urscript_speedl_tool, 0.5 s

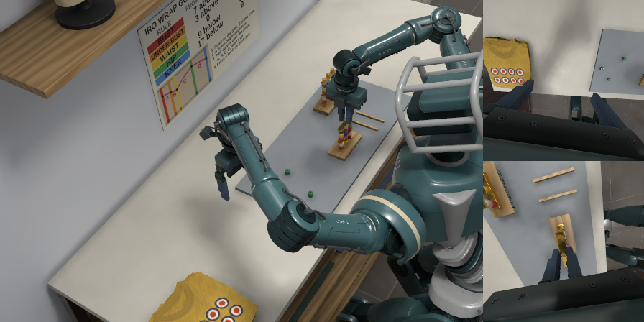R 177 1353 1447, 0 100 1, 83 0 -56, 13. L -121 1202 1086, 0 100 0, 68 0 73, 110. Base. Camera 2289, -7 72 69, 99 10 0

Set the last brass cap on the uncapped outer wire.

speedl(in_tool([0.000, 0.000, -0.004, 0.00, 0.00, 0.02]), a=5) # right
rq_move(187) # right
speedl(in_tool([0.000, 0.000, 0.000, 0.00, 0.00, 0.00]), a=5) # left
rq_move(0) # left
set_base([0.000, 0.000, 0.000])
